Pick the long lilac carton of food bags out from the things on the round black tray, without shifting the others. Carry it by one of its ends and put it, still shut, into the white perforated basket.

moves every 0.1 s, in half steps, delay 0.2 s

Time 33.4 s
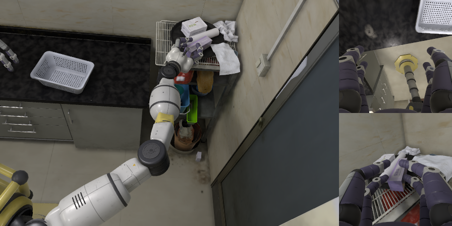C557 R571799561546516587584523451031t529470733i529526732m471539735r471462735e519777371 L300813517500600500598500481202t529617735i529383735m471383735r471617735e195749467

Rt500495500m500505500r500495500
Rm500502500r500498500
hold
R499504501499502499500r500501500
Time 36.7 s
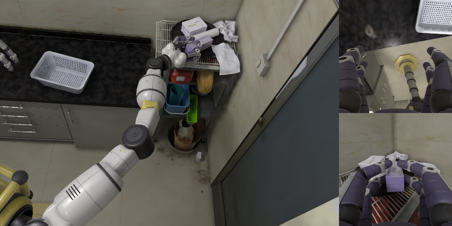C557 R576799567569510571572500430014t529478731i529517730m471536734r471463734e502780391 L300813517500600500598500481202t529617735i529383735m471383735r471617735e195749467

R532442521
R532442519
R526444505
R517450491
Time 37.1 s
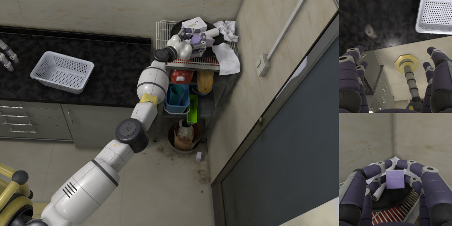C557 R582786572569511571572500430013t529478731i529517730m471536734r471463734e493779398 L300813517500600500598500481202t529617735i529383735m471383735r471617735e195749467

R511460485
R507468487
R503484494
hold
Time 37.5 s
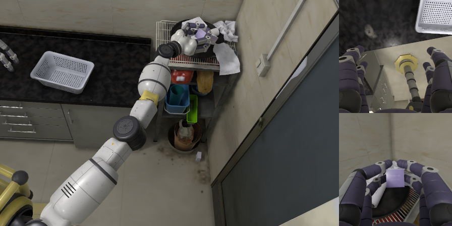C557 R585777569569511571572500430013t529478731i529517730m471536734r471463734e494775396 L300813517500600500598500481202t529617735i529383735m471383735r471617735e195749467

hold
hold
R500498500501500499500
R503500494
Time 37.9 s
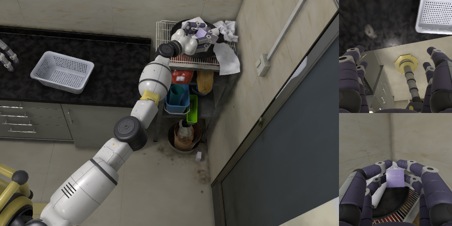C557 R585777569569511571572500430013t529478731i529517730m471536734r471463734e494775396 L300813517500600500598500481202t529617735i529383735m471383735r471617735e195749467

R523510464e545470454
R545522427e579452418
R534544425
R484580464
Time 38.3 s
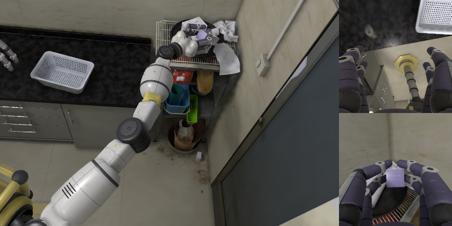C557 R587778564570509571571500430013t529478731i529517730m471536734r471463734e497772392 L300813517500600500598500481202t529617735i529383735m471383735r471617735e195749467

R455580502
R468540514
R495488520499502501500
R511464524
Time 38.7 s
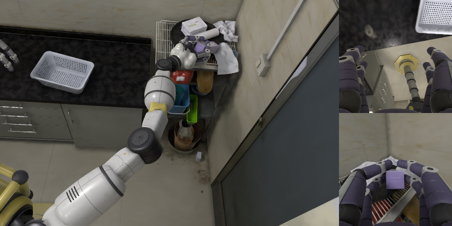C557 R585792558569509571572500430013t529478731i529517730m471536734r471463735e509772382 L300813517500600500598500481202t529617735i529383735m471383735r471617735e195749467

R506474517
R500492503
hold
hold
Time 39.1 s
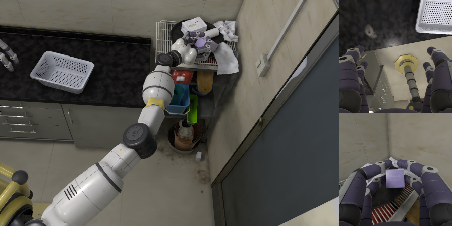C557 R586787561570511571571500430013t529478731i529517730m471536734r471463735e504772386 L300813517500600500598500481202t529617735i529383735m471383735r471617735e195749467

hold
R508476515
R517450529
R513422531500496500500
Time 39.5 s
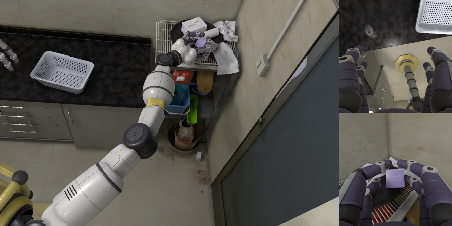C557 R586787561570511571571500430013t529478731i529517730m471536734r471463735e505771386 L300813517500600500598500481202t529617735i529383735m471383735r471617735e195749467

R508408518500494500500
R506434505501496499500
R501474501
hold
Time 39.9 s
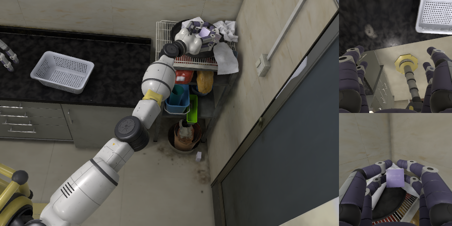C557 R589771567567511573573500432013t530478731i529517730m471536734r471463735e495771394 L300813517500600500598500481202t529617735i529383735m471383735r471617735e195749467

hold
hold
R500496500
hold
